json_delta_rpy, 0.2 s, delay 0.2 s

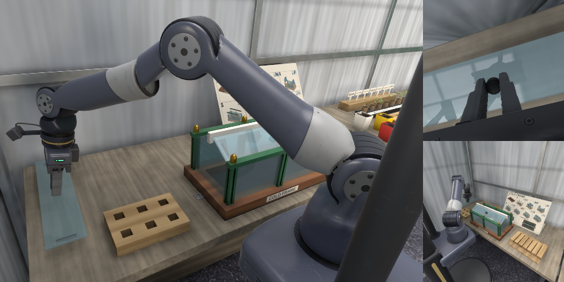R 515 473 56, 0 20 -98, 100 -1 0, 19. Base. Camera -160 467 504, 74 -49 -46, -52 -85 6

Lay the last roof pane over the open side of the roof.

{"arm": {"position": {"x": -5.7, "y": -38.7, "z": 24.8}, "rotation": {"roll": -2.1, "pitch": 0.4, "yaw": -6.5}, "grip": 0.00}}
